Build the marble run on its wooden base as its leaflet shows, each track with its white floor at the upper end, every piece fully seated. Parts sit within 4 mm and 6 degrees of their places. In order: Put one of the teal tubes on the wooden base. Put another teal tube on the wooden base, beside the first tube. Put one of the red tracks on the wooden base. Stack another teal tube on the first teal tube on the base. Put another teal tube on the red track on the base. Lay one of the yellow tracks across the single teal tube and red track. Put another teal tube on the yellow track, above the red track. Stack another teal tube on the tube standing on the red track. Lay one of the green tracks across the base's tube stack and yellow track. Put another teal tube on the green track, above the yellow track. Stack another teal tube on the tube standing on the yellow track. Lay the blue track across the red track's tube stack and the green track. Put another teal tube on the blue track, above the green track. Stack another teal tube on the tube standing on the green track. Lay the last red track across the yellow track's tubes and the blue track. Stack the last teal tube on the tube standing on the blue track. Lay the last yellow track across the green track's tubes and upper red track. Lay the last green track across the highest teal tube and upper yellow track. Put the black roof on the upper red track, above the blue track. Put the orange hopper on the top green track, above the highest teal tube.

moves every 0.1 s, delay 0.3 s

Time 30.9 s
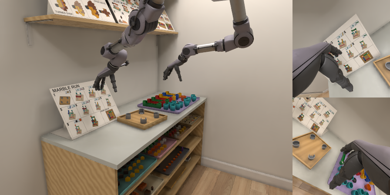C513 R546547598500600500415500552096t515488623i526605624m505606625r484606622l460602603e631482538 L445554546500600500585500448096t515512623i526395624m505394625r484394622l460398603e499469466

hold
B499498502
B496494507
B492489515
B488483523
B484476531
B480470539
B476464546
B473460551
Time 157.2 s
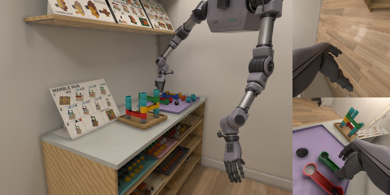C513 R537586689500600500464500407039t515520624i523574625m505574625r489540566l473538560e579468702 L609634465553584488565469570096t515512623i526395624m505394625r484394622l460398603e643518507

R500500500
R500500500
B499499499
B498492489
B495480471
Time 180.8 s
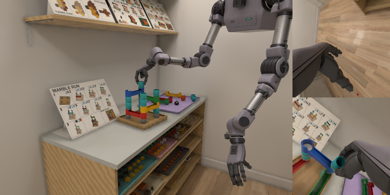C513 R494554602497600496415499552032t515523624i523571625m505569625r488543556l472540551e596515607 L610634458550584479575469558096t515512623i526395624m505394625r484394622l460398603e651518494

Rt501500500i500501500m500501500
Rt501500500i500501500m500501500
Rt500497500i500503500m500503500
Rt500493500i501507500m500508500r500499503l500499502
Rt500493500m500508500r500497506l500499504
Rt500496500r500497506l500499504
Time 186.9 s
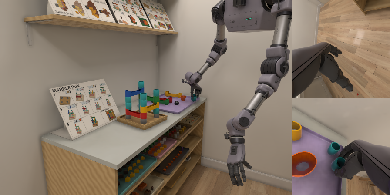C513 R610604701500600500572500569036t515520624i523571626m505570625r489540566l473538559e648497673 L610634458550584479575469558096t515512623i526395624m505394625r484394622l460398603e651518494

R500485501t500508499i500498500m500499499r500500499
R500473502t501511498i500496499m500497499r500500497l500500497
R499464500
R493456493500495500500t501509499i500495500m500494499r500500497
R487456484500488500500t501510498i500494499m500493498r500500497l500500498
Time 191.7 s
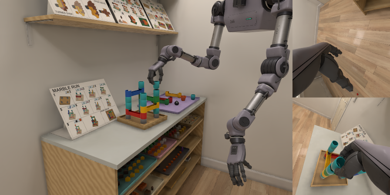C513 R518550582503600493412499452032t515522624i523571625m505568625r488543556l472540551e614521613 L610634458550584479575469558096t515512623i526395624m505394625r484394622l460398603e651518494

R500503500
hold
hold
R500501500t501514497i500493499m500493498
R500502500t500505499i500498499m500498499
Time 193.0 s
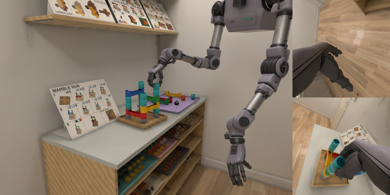C513 R518554581503600493412499452037t515520624i523573625m505570625r488543556l472540551e614521613 L610634458550584479575469558096t515512623i526395624m505394625r484394622l460398603e651518494

R500498500t500499500r500499506l500498506
R500493500r500500504
R500486501t500504500i500499500m500498500r500500503l500500503
R501476505500499500500t500506500i500496500m500495500
R503472513500498500500l500500501
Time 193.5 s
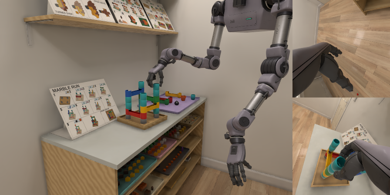C513 R518554581503600493412499452051t515514624i523579625m505579625r489540564l473538558e615521613 L610634458550584479575469558096t515512623i526395624m505394625r484394622l460398603e651518494

R506483529501495500500i500496500
R510501544503493501500i500500501m500501500
R512516553503491501500t500499500i500502500
R512523552503491501500t501500500i500499500m500499500
R511527550503491501500t500503500
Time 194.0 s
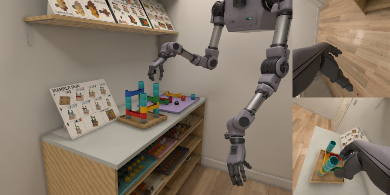C513 R519545589503600494414499448041t515519624i523575625m505574625r489540566l473538560e613521620 L610634457550584479575469558096t515512623i526395624m505394625r484394622l460398603e651518494

R511527548503492502500t501509499i500495500m500495499r500500498l500500498
R512528549502492501500t499500500i500499500m500499500r500500501l500500499
R512528549500492500500t500497500m500501500r500500501l500500501
R511527549500492500500i500501500r500500501l500500501
R511528550500492500500t500498500
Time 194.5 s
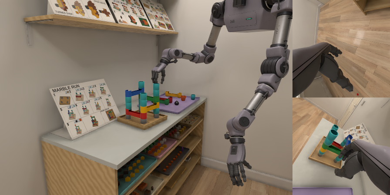C513 R526558618500600501424501434033t515524624i523573625m505572625r489540565l473538558e619509661 L610634458550584479575469558096t515512623i526395624m505394625r484394622l460398603e651518494

R511527549500492500500
R511527549499492500500
R511527549500492500500
R511527549500492500500
R511527548500492500500
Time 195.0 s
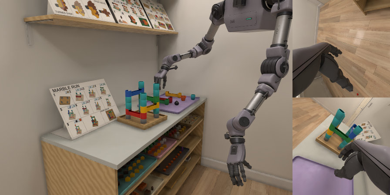C513 R532572643501600500435501424040t515520624i523574625m505574625r489540566l473538559e618493681 L610634458550584479575469558096t515512623i526395624m505394625r484394622l460398603e651518494

R510527547500492500500
R508522538500493500500
R506516526500495500500
R504508514500497500500
hold
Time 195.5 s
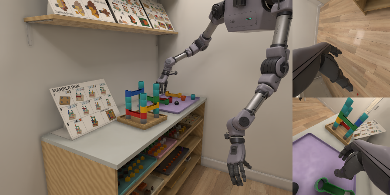C513 R537585665500600500445500417040t515520624i523574625m505574625r489540566l473538559e614489684 L610634458550584479575469558096t515512623i526395624m505394625r484394622l460398603e651518494

hold
hold
B500499500
B496491500
B489478499
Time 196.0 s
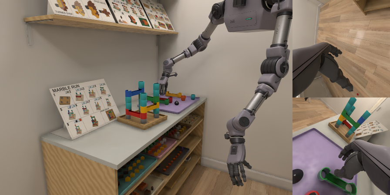C513 R538588671500600500448500415040t515520624i523574625m505574625r489540566l473538559e611490682 L610634458550584479575469558096t515512623i526395624m505394625r484394622l460398603e651518494

B481464499
B476455499
B476454499
B479460499
B486473499
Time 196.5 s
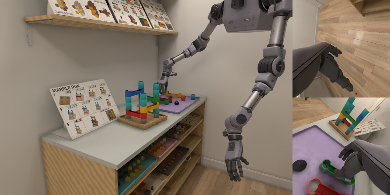C513 R539588682500600500448500415040t515520624i523574625m505574625r489540566l473538559e612490691 L611634469550584479576469558096t515512623i526395624m505394625r484394622l460398603e652518502

hold
hold
hold
hold
hold
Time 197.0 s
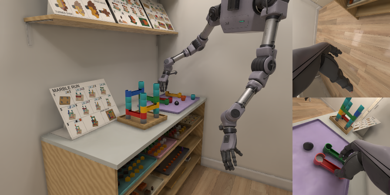C513 R542587699500600500447500415040t515520624i523574625m505574625r489540566l473538559e615490710 L613635487550584479576469557096t515512623i526395624m505394625r484394622l460398603e654518522

hold
hold
hold
R500501501
R499507501
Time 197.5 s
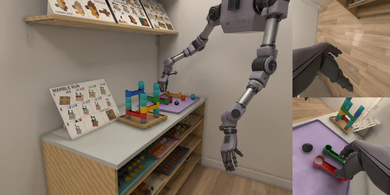C513 R542588698500600500447500415040t515520624i523574625m505574625r489540566l473538559e615490709 L613634485550584479576469558096t515512623i526395624m505394625r484394622l460398603e654518521

R499513501
R499511501
hold
hold
R500500500
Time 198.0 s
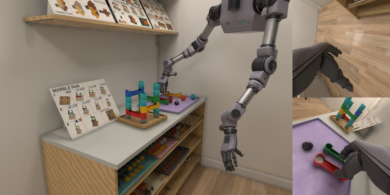C513 R541591698500600500448500415040t515520624i523574625m505574625r489540566l473538559e614492707 L613634485550584479576469558096t515512623i526395624m505394625r484394622l460398603e654518521

hold
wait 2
R498516499
R497532498
R497537496
R499529498500499500500t500502500i500499500m500499500
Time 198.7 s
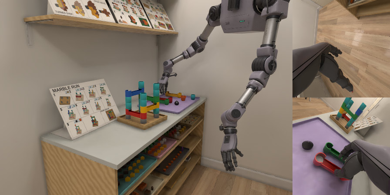C513 R541592698500600500447500415040t515520624i523574625m505574625r489540566l473538559e613493706 L613634485550584479576469558096t515512623i526395624m505394625r484394622l460398603e654518521

R500519500t500505500i500495500m500496500
R500511499
R500505500t500504500i500495500m500496500
Rt500504500i500495500m500496500
Rt500504500i500495500m500496500
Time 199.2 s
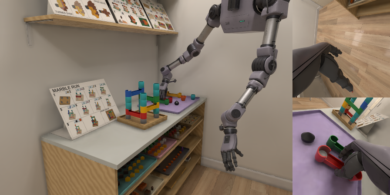C513 R540606698500600499448499415036t515522624i523573625m505573625r489540566l473538559e600501692 L613634485550584479576469558096t515512623i526395624m505394625r484394622l460398603e654518521

R500500500t500504500i500495500m500496500
Rt500499500i500499500m500496500
Ri500501500m500495500
R500499501t500506498i500497499m500499499
R500494501t501516496i499493498m500497498r500500497l500500498
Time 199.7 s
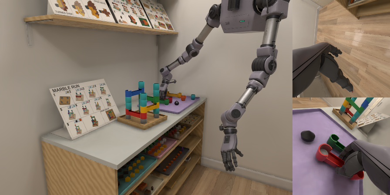C513 R540607698500600500448500415025t515526625i522566626m505566625r489540566l473538559e598501690 L613634485550584479576469558096t515512623i526395624m505394625r484394622l460398603e654518521

R500485501t502523494i499489497m500494497
R500473501m500492497r500500497l500500497
R500464499t502519495i499489497m500491497r500500497
R497456493r500500497l500500498
R493453482499501501500r500500497l500500498
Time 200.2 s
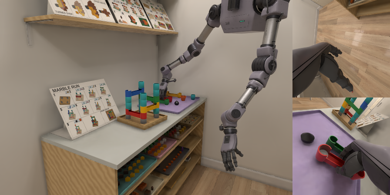C513 R540601698500600500448500414022t515529624i522565625m505566625r489540563l473538557e606500697 L613634485550584479576469558096t515512623i526395624m505394625r484394622l460398603e654518521

R486460467r500501497l500500498
R482470456499501500500
R478475450499502500500t503519494r500501497l500501498
R479476451
R479476451500502500500
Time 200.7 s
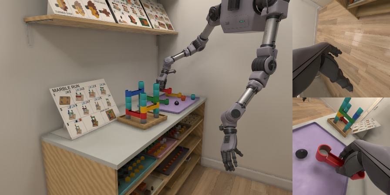C513 R537582689500600500447500415022t515528624i522565625m505565625r489541559l473538554e615490709 L613634485550584479576469558096t515512623i526395624m505394625r484394622l460398603e654518521

R479477451r500501499l500501498
R479477450
R478476450499501501500
R479476452500502500500
R479476452500502500500
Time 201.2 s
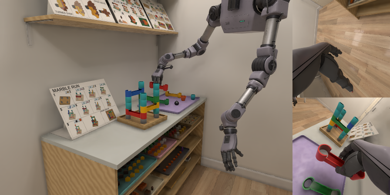C513 R526570664500600500445500417022t515528624i522565625m505565625r488542556l473539552e614499701 L613634485550584479576469558096t515512623i526395624m505394625r484394622l460398603e654518521

R479476451
R479476450500501500500
R479476450500502500500
R479476451
R479476451500502500500
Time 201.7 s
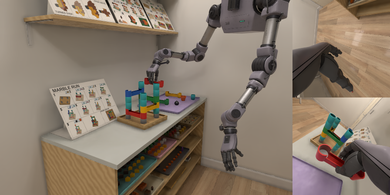C513 R515558639500600500443500418022t515528624i522565625m505565625r488542556l472539551e607510681 L613634485550584479576469558096t515512623i526395624m505394625r484394622l460398603e654518521

R479477451
R479478451500501500500
R478480449500501500500
R478484448500502501500
R478490448
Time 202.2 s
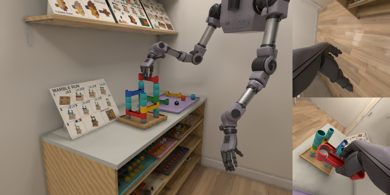C513 R505546614500600500440500420022t515528624i522565625m505565625r488542556l472539551e596514653 L613634485550584479576469558096t515512623i526395624m505394625r484394622l460398603e654518521

R478499447500502500500
R477506447
R478510447500502501500
R479511449
R482510456500502501500
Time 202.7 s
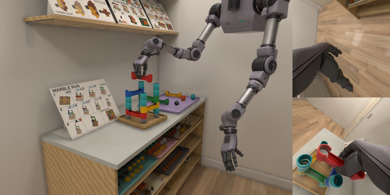C513 R493542587501600499438500422022t515528624i522565625m505565625r488542556l472539551e584507626 L613634485550584479576469558096t515512623i526395624m505394625r484394622l460398603e654518521

R485508465
R490506478
R495504489
R498502496
hold
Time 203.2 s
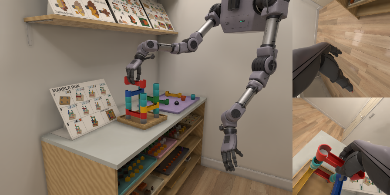C513 R483546564500600500436500423022t515528624i522565625m505565625r488542556l472539551e573490609 L613634485550584479576469558096t515512623i526395624m505394625r484394622l460398603e654518521

hold
hold
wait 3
R503510506498500498500
R506519511496500496500
R506520511496500496500
